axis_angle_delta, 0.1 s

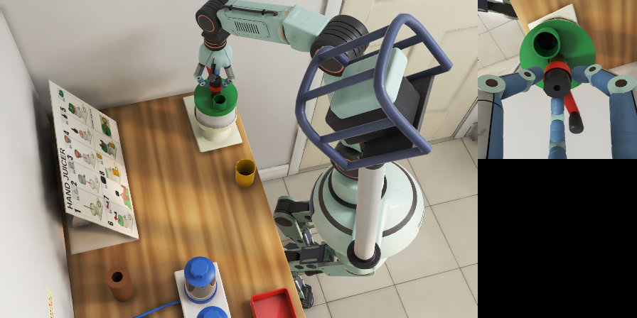R 393 -125 268, -1 1 -100, 94 -34 -2, 38, tips 0 -27 147, 23 13 146, -23 14 146. Base. Camera 113 863 1570, 10 -50 -86, -97 -26 4

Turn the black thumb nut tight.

position: 0.0 0.0 0.0; rotation: -0.09 -0.43 0.90 0.4; thumb: 0.0 0.0 0.0; index: -0.1 0.0 0.0; middle: 0.0 0.0 0.0
